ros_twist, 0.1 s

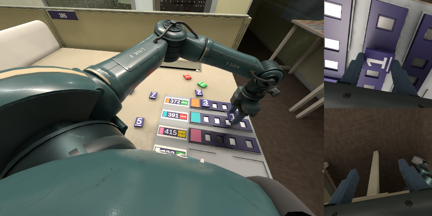R 551 -296 111, 1 -1 -100, -85 -53 0, 72. L 511 22 61, 0 0 -100, -85 -53 0, 48. Base. Head 42 49. Camera 87 52 461, 48 44 -76, 67 -74 0

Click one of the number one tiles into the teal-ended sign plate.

right_twist: {linear: {x: 0.000, y: 0.000, z: 0.000}, angular: {x: 0.00, y: 0.00, z: 0.00}}
right_gripper: {position: 0.072}
left_twist: {linear: {x: 0.000, y: 0.007, z: -0.057}, angular: {x: 0.00, y: 0.00, z: -0.05}}
left_gripper: {position: 0.038}
cmd_vel: {linear: {x: 0.000, y: 0.000}, angular: {z: 0.00}}
head: {pan: 0.00, tilt: 0.00}
